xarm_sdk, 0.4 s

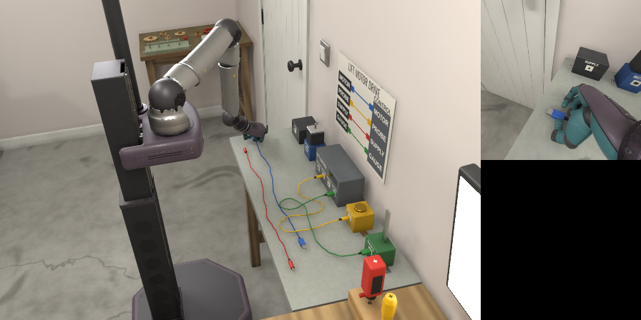R 403 367 11, -1 43 -90, 100 1 0, 14, tips 17 26 107, 17 67 108, 6 43 74, -10 40 66, -22 39 60. Base. Camera 83 -1287 1044, 12 82 -56, 98 -19 -7
arm.set_servo_cartesian([402.8, 367.1, 11.1, -179.8, -25.5, 90.6])
arm.set_gripper_position(126)
arm.move_thumb(17.0, 26.2, 106.5)
arm.move_index(17.2, 67.3, 107.7)
arm.move_middle(6.4, 43.4, 73.8)
arm.move_ring(-9.9, 40.1, 66.4)
arm.move_little(-21.5, 38.7, 59.6)
base.move(0.0, 0.0, 0.0)

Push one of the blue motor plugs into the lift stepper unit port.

arm.set_servo_cartesian([402.3, 367.3, -3.4, -179.8, -25.5, 90.6])
arm.set_gripper_position(125)
arm.move_thumb(17.2, 26.0, 106.7)
arm.move_index(17.1, 67.3, 107.6)
arm.move_middle(6.4, 43.5, 73.9)
arm.move_ring(-9.9, 40.1, 65.8)
arm.move_little(-21.3, 38.7, 59.6)
base.move(0.1, 0.0, 0.0)
